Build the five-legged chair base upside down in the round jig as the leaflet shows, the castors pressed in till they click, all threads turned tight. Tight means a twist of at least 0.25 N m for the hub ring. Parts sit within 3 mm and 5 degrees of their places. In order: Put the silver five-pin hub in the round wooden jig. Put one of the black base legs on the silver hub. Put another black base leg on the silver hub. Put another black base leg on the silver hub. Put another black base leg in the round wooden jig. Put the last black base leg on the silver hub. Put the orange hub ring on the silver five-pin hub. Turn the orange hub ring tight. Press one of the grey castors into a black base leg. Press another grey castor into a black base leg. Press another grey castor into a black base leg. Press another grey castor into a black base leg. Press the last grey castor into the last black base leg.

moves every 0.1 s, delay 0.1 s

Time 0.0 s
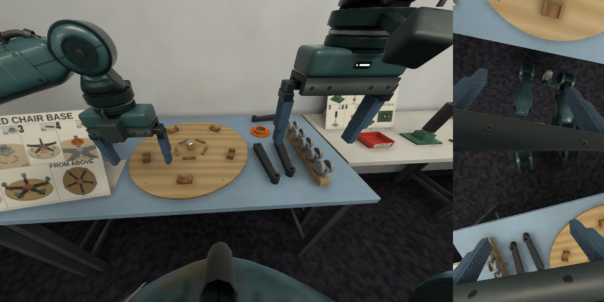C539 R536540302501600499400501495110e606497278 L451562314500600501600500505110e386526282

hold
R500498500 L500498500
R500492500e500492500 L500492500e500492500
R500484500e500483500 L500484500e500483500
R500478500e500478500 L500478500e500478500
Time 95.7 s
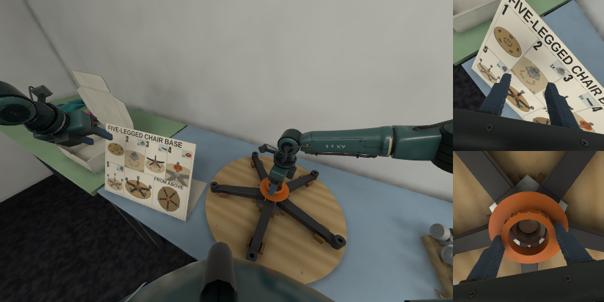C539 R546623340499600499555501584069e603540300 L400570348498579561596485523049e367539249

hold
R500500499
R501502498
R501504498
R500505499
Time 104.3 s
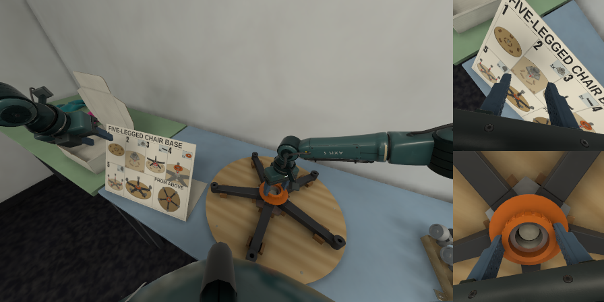C539 R546628339499600500401499486068e603542300 L400571348498579561596485523049e367539249

R502500501499555500500
R503500501500554500500e501499500
R503500501500555500500
R504500501500556500500
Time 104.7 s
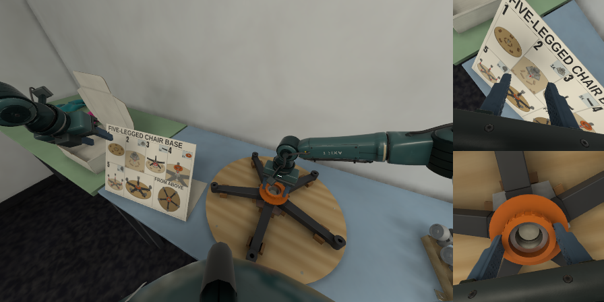C539 R546628339499600500415499553068e603542300 L400571348498579561596485523049e367539249

R504500501499555500500
R505500501499554500500e502498499
R505500500500555500500
R505500500499555499500
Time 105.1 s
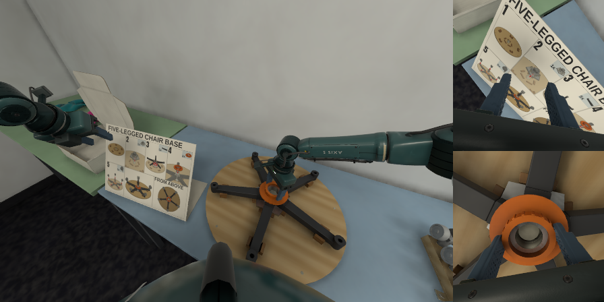C539 R546628339498600500481500598068e603542300 L400571348498579561596485523049e367539249

R505500499499556499500
R505500498499555499500
R505500498498555499500e499498501
R505500497498555499500
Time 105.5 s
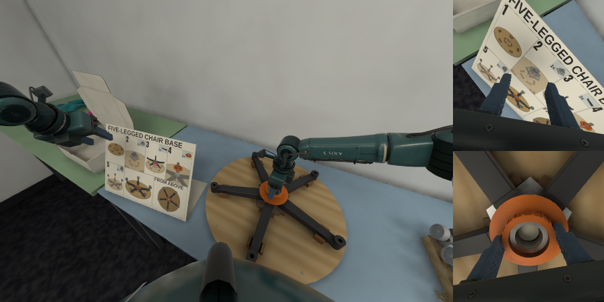C539 R546628340498600501559500581068e604543299 L400571348498579561596485523049e367539248

R505500497498554500500
R504500497497555500500
R504500496497555501500
R503500496498555501500e503500498
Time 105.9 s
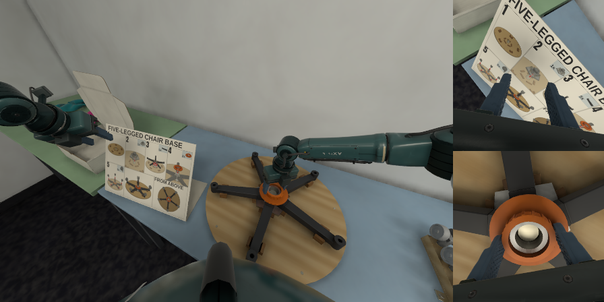C539 R546629340499600501600500503068e603543300 L400571348498579561596485523049e367539248

R502500496498555501500e500499500
R502500496498555502500e503500498
R502500496498555502500e504501497
R501500497499555502500e504502497
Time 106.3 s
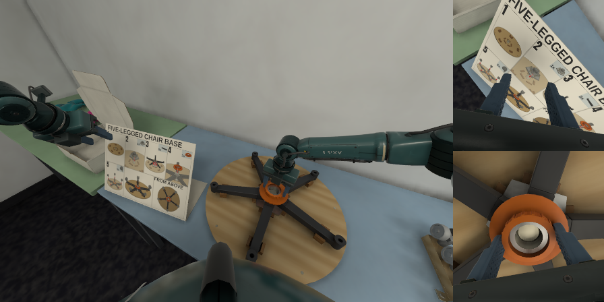C539 R547628340500600500571500429068e603542300 L400570347498579561596485523049e367539248

R501500497499554501500
R501500497500554501500
R500500498500555501500
R500500498500547501500
